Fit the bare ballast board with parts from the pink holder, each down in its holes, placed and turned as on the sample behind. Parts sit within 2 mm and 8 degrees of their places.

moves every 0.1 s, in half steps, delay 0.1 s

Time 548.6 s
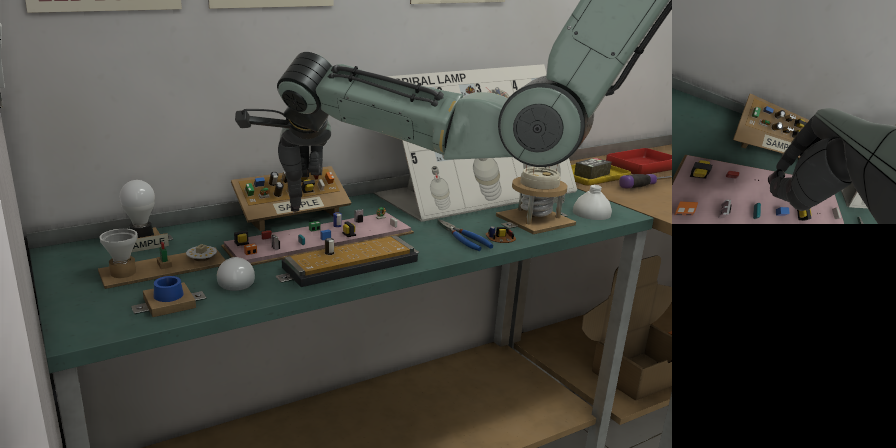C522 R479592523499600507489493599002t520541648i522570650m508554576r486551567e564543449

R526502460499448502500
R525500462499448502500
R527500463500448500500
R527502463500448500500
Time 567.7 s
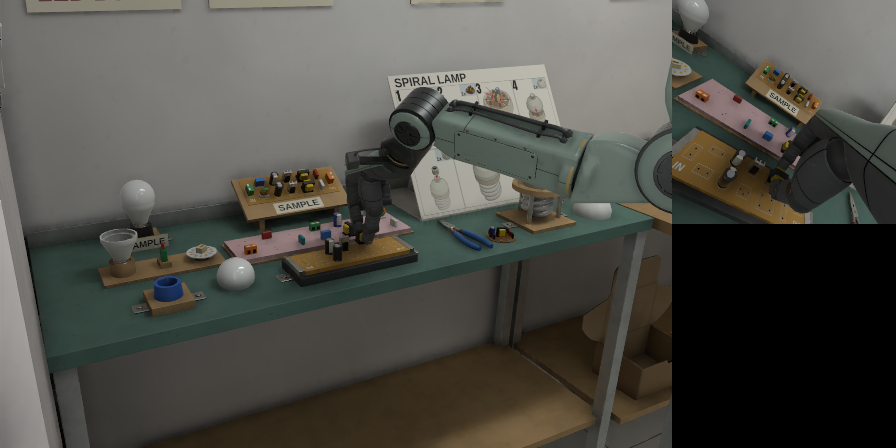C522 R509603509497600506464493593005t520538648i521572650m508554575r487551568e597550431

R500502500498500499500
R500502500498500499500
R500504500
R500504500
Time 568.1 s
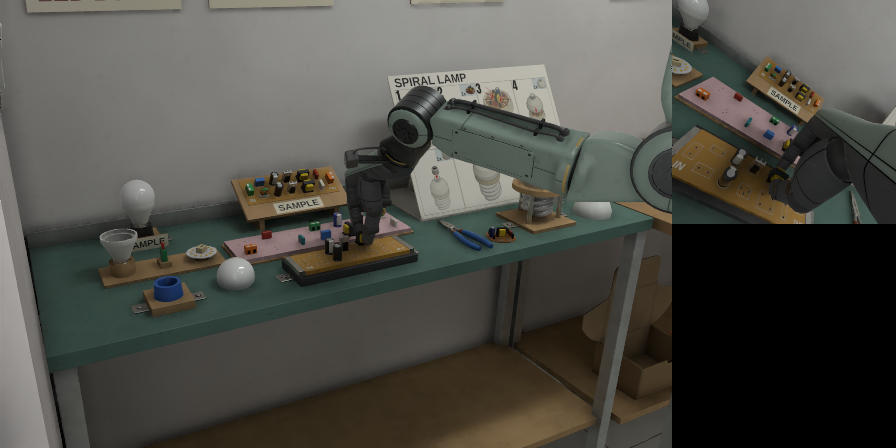C522 R509603509498600504464495593005t520538648i521572650m508554575r487551568e596550431

R498506499
R500506500
R500504500
hold
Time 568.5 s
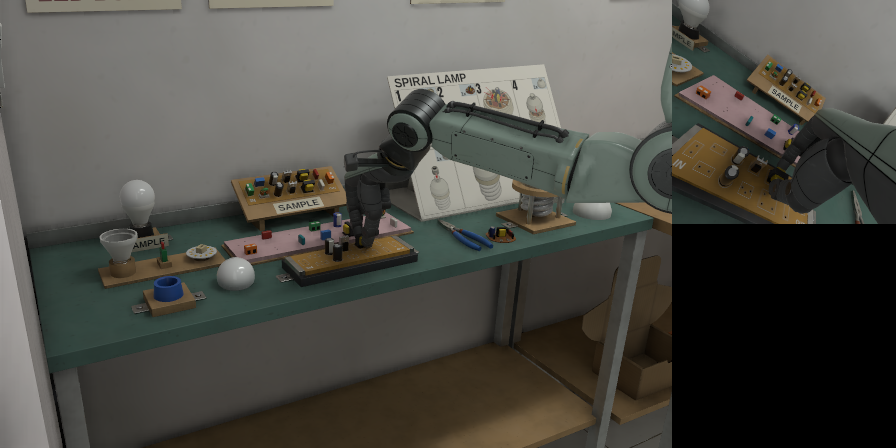C522 R509605509497600504464495593005t520538648i521572650m508554575r487551568e596550431

hold
hold
Rt501505499i501495499
Rt500501500i500499500
Rt500499500i500501500
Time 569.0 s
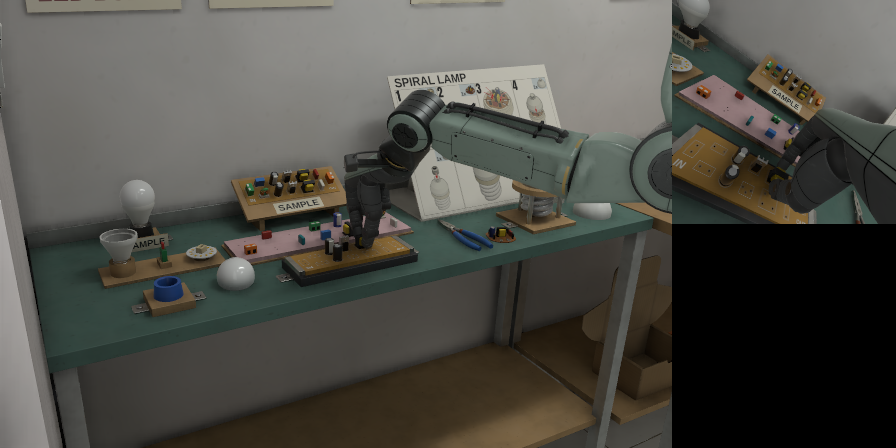C522 R509605509497600504464495593006t520538648i521573651m508554575r487551568e596550431

hold
Rt500499500i500501500
Rt500499500
Rt500495500i499505500m500500501r500500501
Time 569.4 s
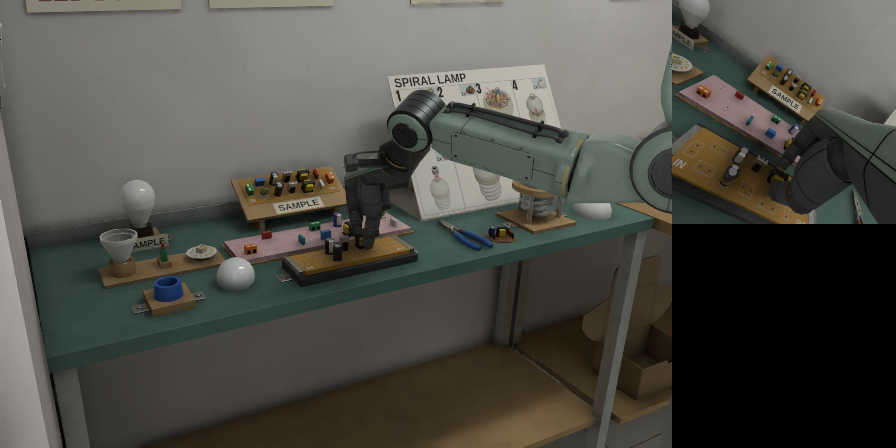C522 R509605509497600504464495593009t520536649i521574651m508554575r487551568e596550431

Rt500494500i499506499m500500502r500498505
Rt500496500m500498509r500499506
Rt500499500m500499506r500499506
Rt500501500m500499509r500499506
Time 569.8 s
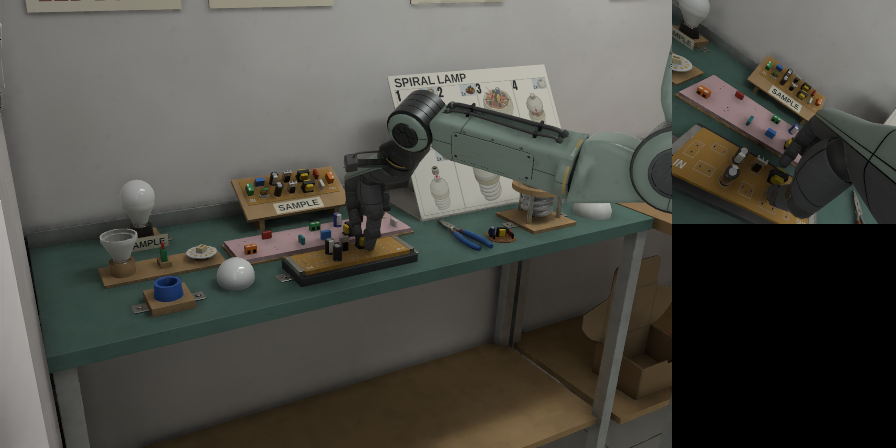C522 R509605509497600504464495593016t520531649i520580650m508552581r487550573e596550431

Rm500500506r500499505
Rm500500506r500499504
hold
hold
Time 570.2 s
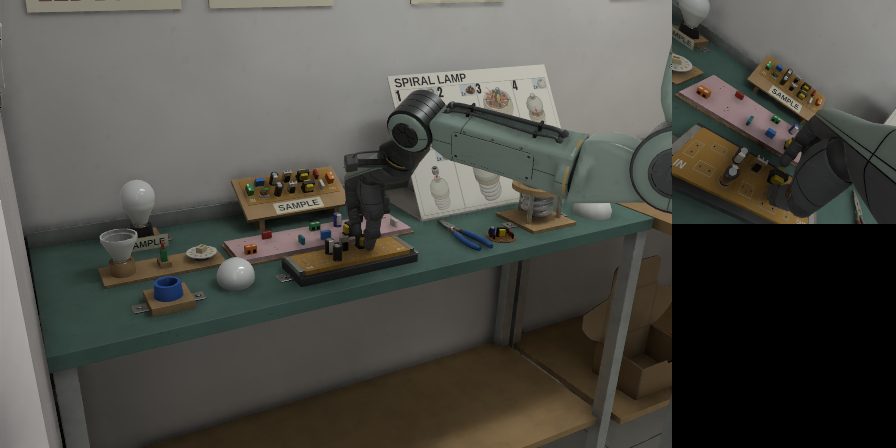C522 R509605509497600504464495593015t520532649i520581650m508552588r487549579e596550431

R500478500t499498500i499502500r500500501
R495460504
R475466521t500498500
R455484542502500501500t500499500
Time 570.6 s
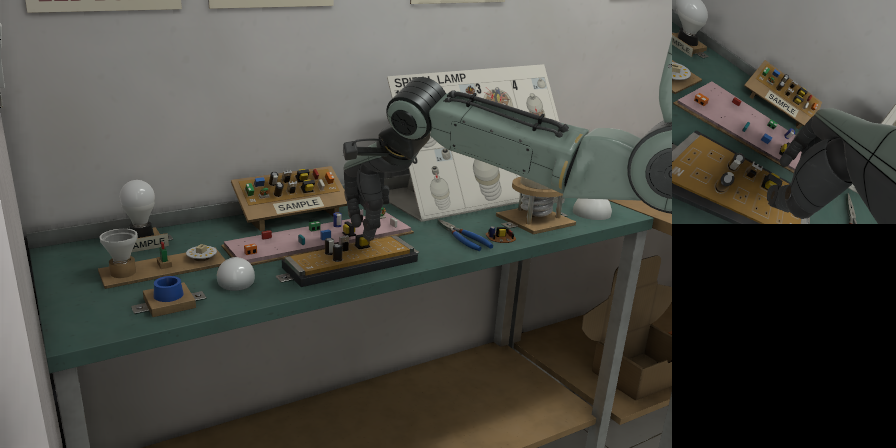C522 R508600510497600504464495593018t519530649i520582650m508552589r487549580e596550432

R440496556503498500500
R436502558503496500500
R452514542
R474524523502500501500
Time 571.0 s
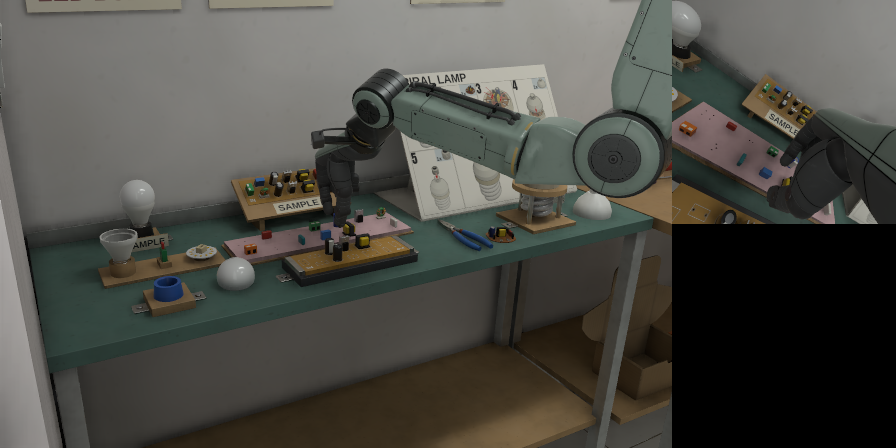C522 R495599521497600506462494592018t519530649i520583650m508552589r487549580e583549441

R490518510
hold
hold
hold
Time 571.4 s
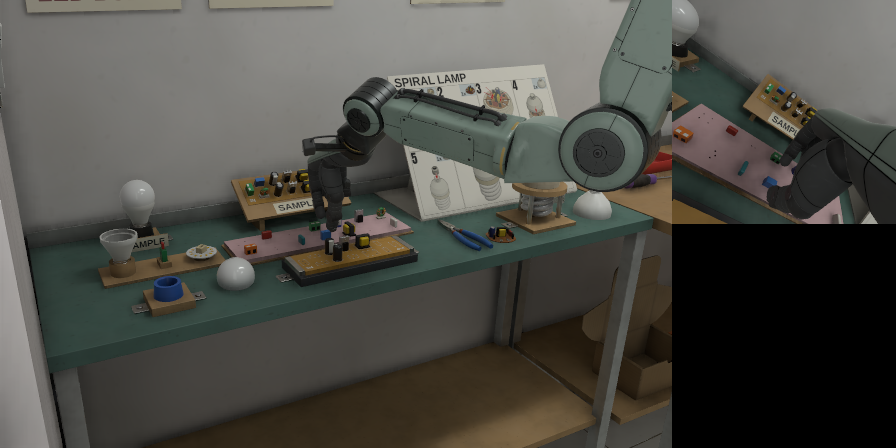C522 R492602523497600506462493592018t519530649i520583650m508552589r487549580e579548443

R500512500t500502500i500499500
R500524500t500505500i500496500
R501528498t500505500
R500524497t500505500i501495500
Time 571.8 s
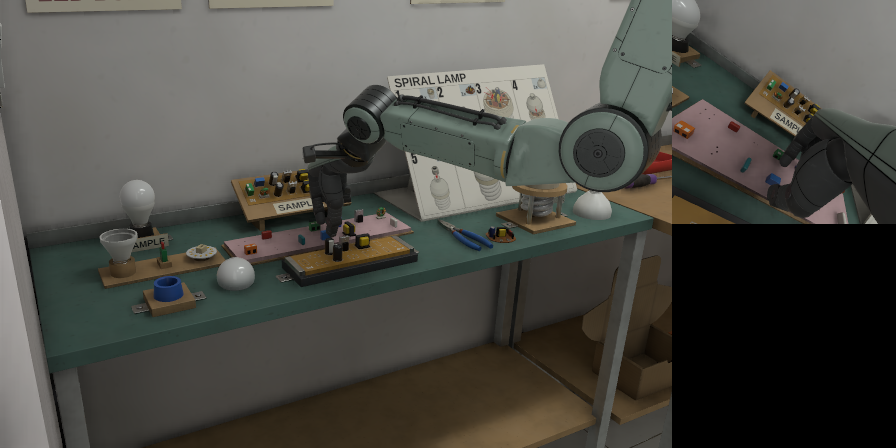C522 R492606524497600506462493592014t519533649i520581650m508552589r487549580e580548443

R498516499t500504500i501495500
Rt500504500i501495500
Rt500501500i500499500
Rt500504499i500497499m500500499r500500498
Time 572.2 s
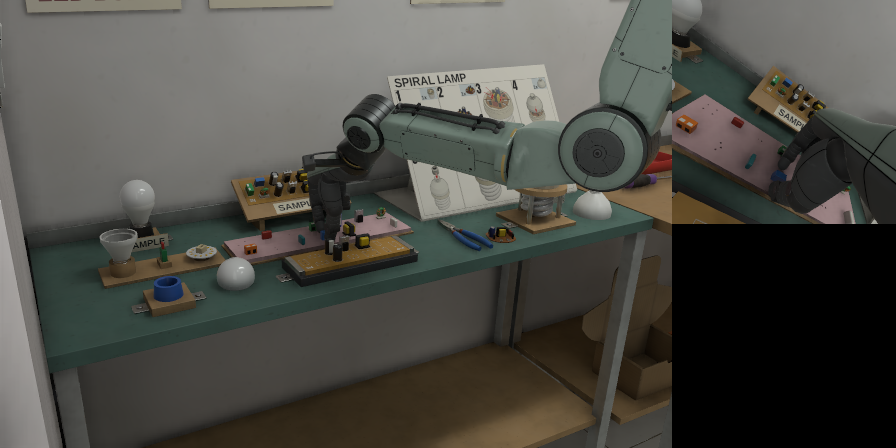C522 R492608523497600506462493592008t519536649i521575650m508552589r487549580e579548443

Rt500505498i500496498m500500496r500500496
hold
Rt500505499i500497500m500500496r500500496
Rt500504499i500497500m500500496r500500497
Rt500498502i499504502m500500505r500500504
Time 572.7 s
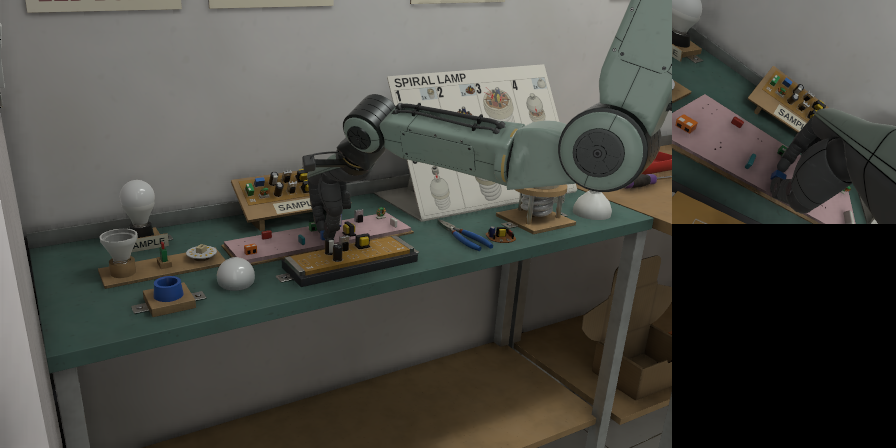C522 R492608523497600506462493592001t520541647i522571648m508553585r487549576e579548443

Rt500500501i500501501
Rt500498501m500500505
Rt501505499i501494499m500500499r500500499
Rt500501500i500500501m499500500r500500501
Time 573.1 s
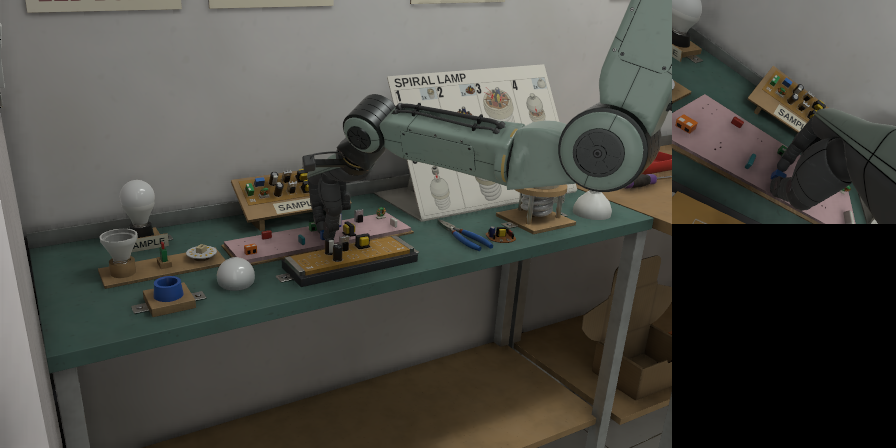C522 R492608523497600506462493592001t520542648i521572650m508552589r487549579e579548443

Rt500504501i500498501r500500501
Rt500499500i500499500m500500501r500500501
Rt500506499i501493498m500500499r500500498
Rt501510497i502490497m500500496r500500496
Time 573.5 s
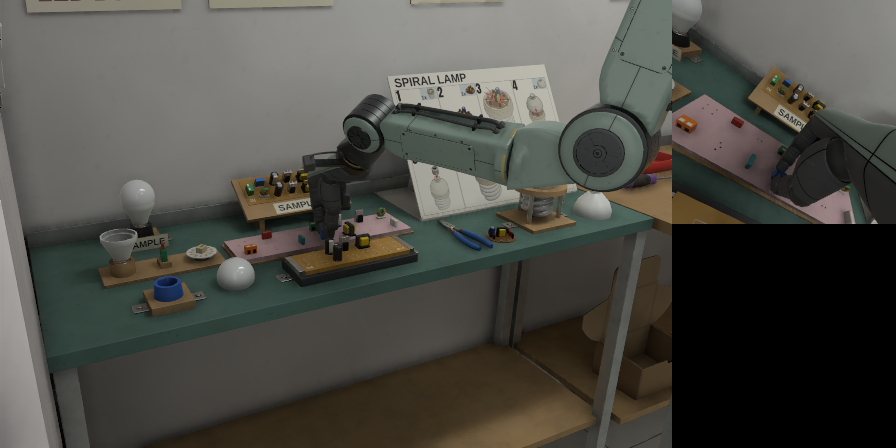C522 R492608523497600506462493592000t520544649i522570651m508552589r487549580e579548443

Rt501511497
Ri501491497m500500496r500500496
Rm501500496r500500497
Rr500500497
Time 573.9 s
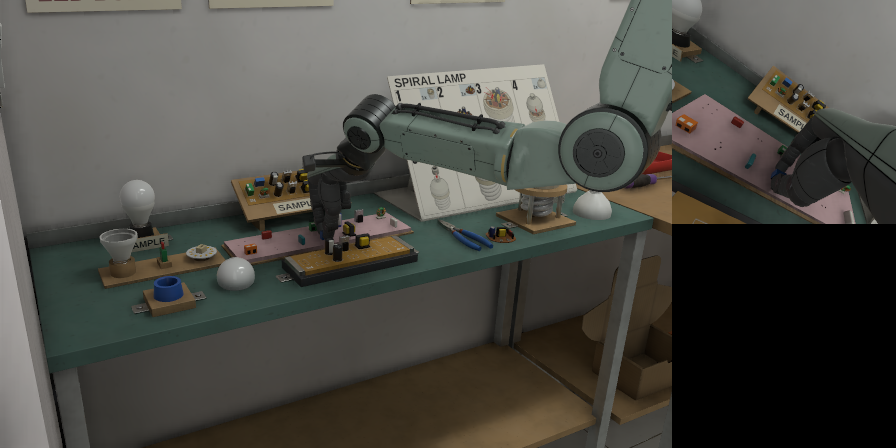C522 R492608523497600506462493592000t520545648i522568650m508552585r487549576e579548443

Rt501510497m500500496r500501497
hold
R500498500m500500496r500501497
R500490500
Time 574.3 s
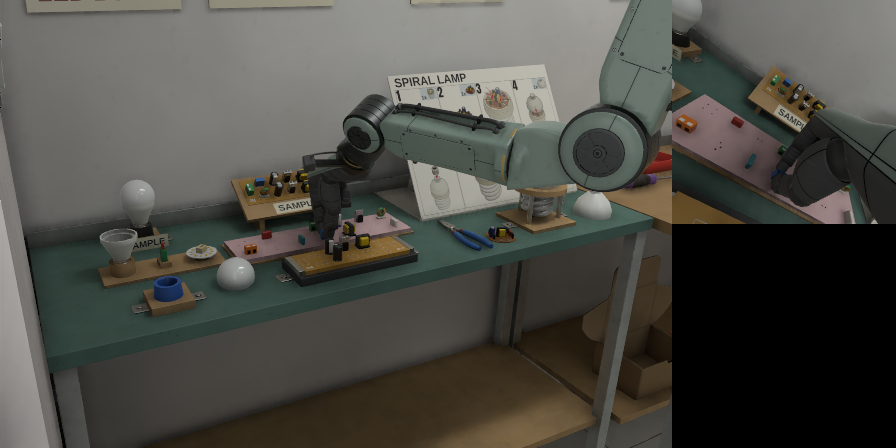C522 R492608523497600506462493592000t520545648i522568650m508553581r487549572e579548443

R501476498m500500497r500501497
R500452493
R497438480m500501498r500501498
R489454447
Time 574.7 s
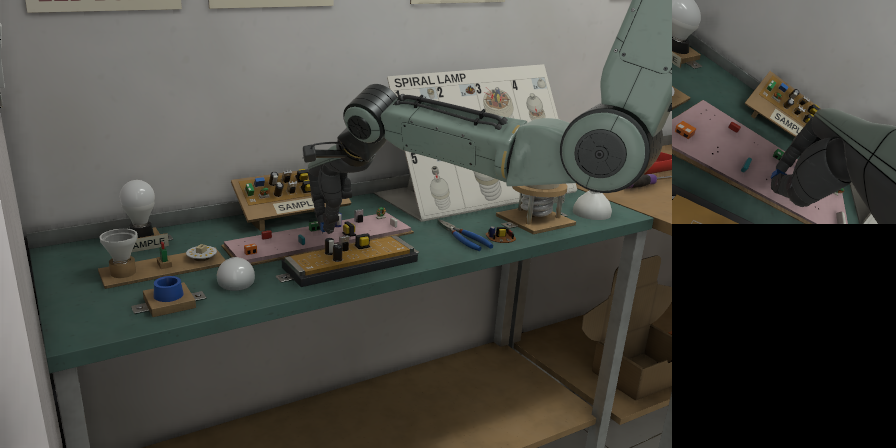C522 R492602523497600506462493592000t520545648i522568650m508553577r487551568e580548443

R483482414500502500500
R482500401
R484510409500502500500
R490530441
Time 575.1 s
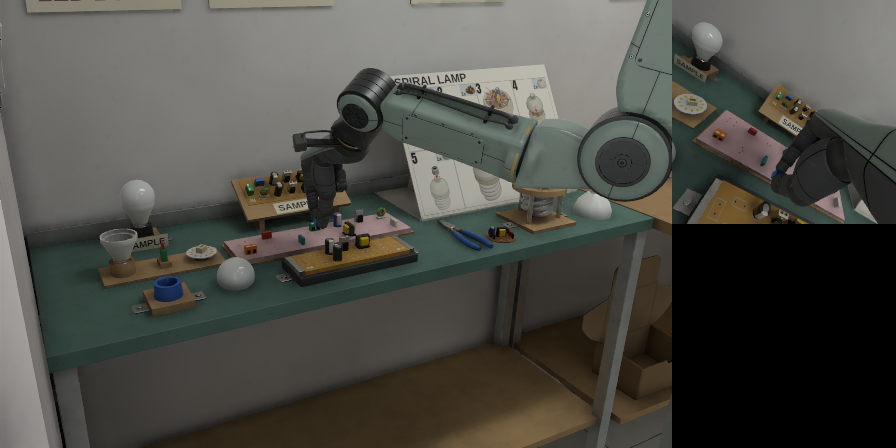C522 R489596507497600507463492593000t520545648i522568650m508554576r487551567e583549438

R494544474
R499532492
R500512497
hold
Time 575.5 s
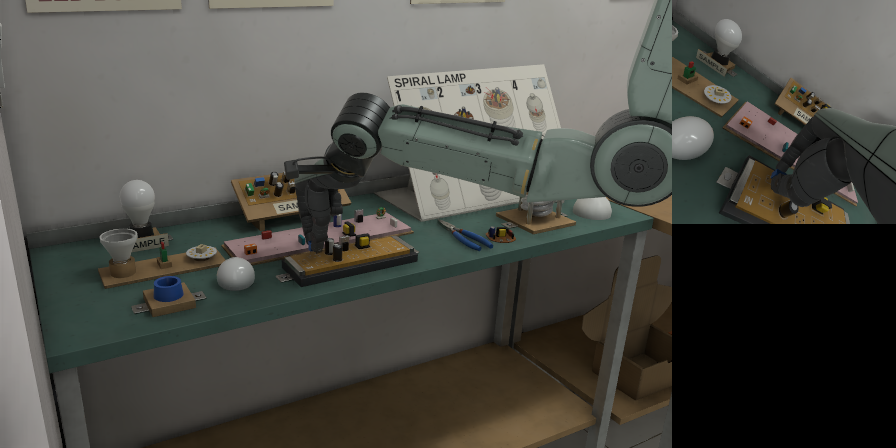C522 R488603498497600507464492593000t520545648i522568650m508554576r487551567e585549436

hold
R500500500502500501500
R500504500
R500504500502500501500
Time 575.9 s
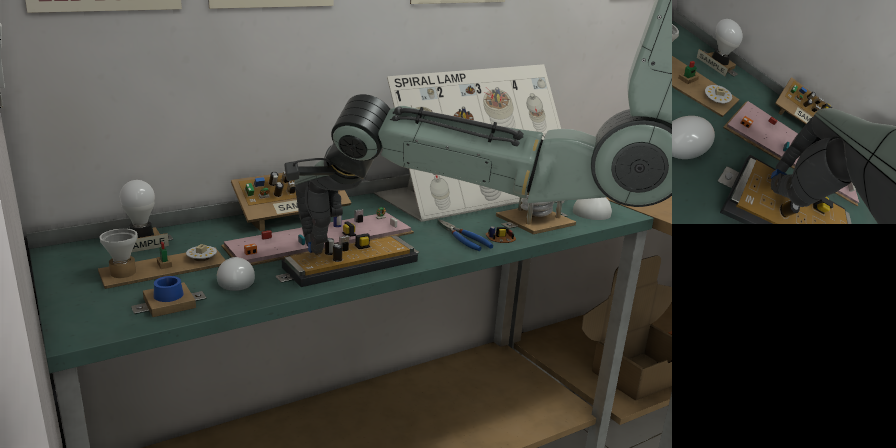C522 R488604498496600508464492593000t520545648i522568650m508554576r487551567e585549435

R500502500
R501504498
R501506498
R500506500
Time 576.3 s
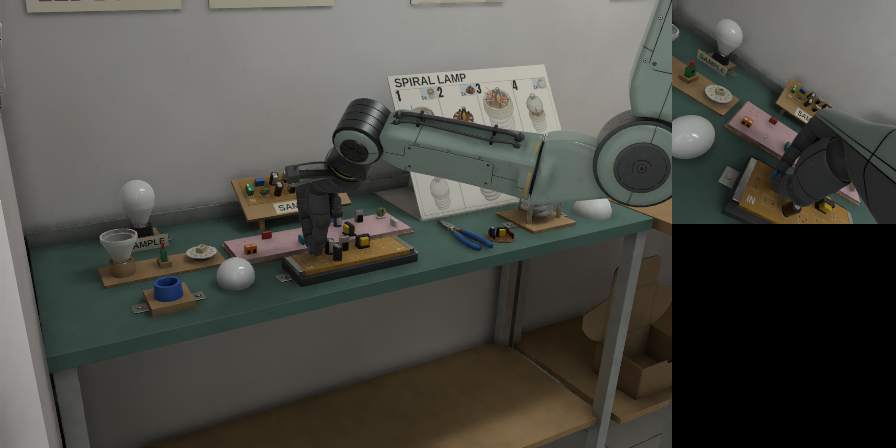C522 R488604498496600508464491593000t520545648i522568650m508554576r487551567e585549435

R500506500
hold
hold
hold
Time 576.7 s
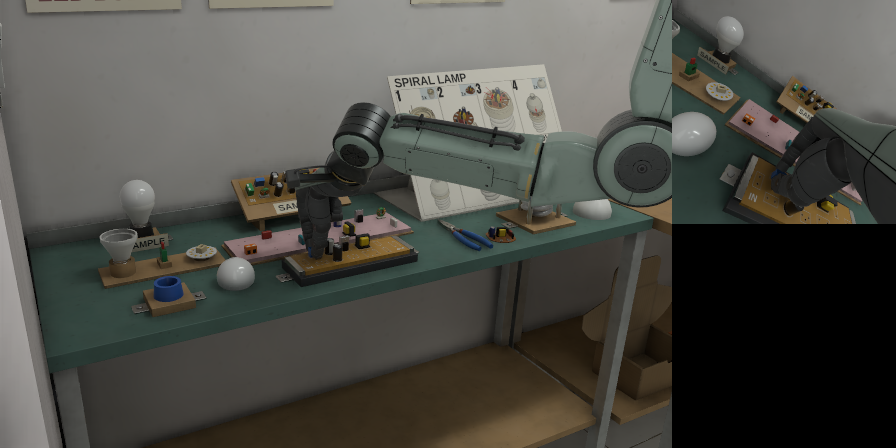C522 R488606498496600508464491593000t520545648i522568650m508554576r487551567e586549435

Rt501505499i501496499
Rt499500500i500499500
Rt500499500i500501500
hold
Rt500499500i500501500
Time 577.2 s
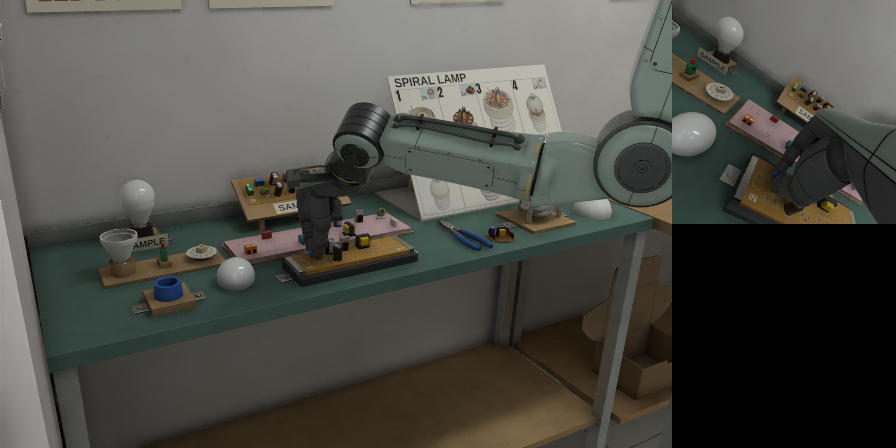C522 R488605498496600508464491593000t519543649i522569650m508554576r487551567e586549435

Ri500501500
Rt500495500i499505500m500500501r500500501
Rt500494500m500500502r500498506
Rt500493500m500499508r500497508
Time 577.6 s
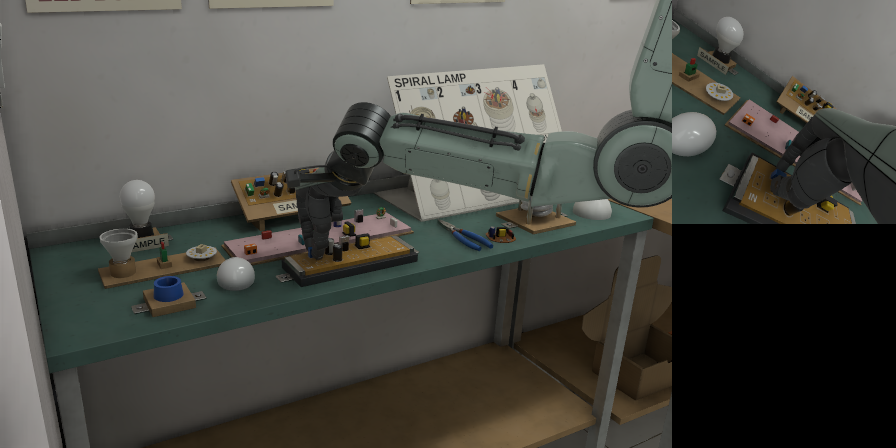C522 R488605498496600508464491593002t519541649i521572650m508554576r487551568e586549435

Rt501495500m500499506r500498508
Rt501496500m500497506r500500506
Rm500498505r500500504
hold
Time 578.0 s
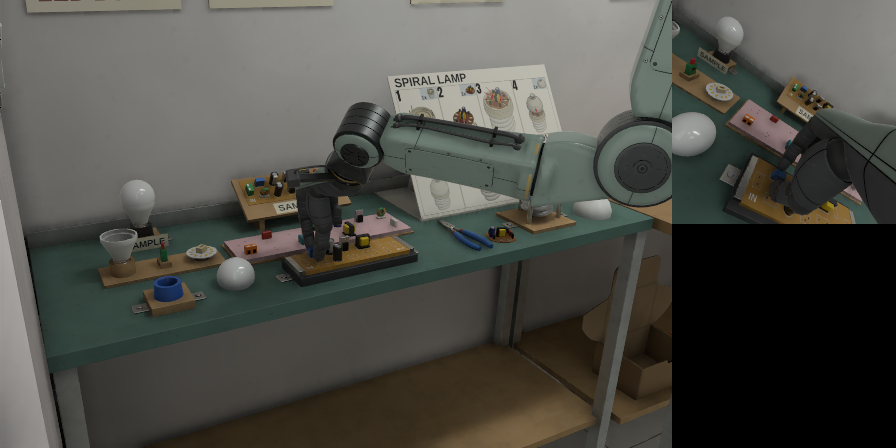C522 R488605498496600508464491593007t519536648i521575650m508551584r487549578e586549435

hold
R500480500t500497501i500502500m499501502r500500501
R494460501
R474464508t500499500
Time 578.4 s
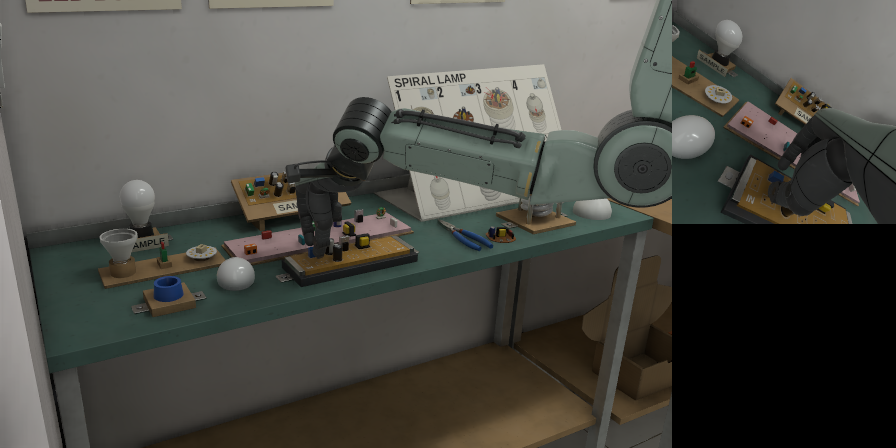C522 R488602498496600508464491593010t520534649i521576650m508551588r487548579e586549435

R450478518t500501500m500501502
R429490523498498499500t500502500
R417498526m500501501
R416500528498498499500
